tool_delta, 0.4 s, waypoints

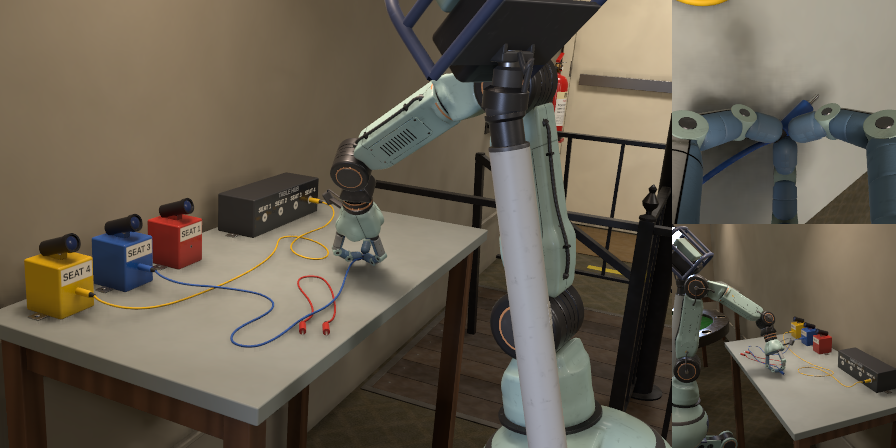R 83 495 1494, 15 86 48, 96 -25 15, 7, tips 0 -10 132, 10 6 131, -9 6 132. Base. Camera 1336, 1 27 96, 100 -5 0

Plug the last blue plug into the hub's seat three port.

R506503489500500500496t500501499i499500499m503497498
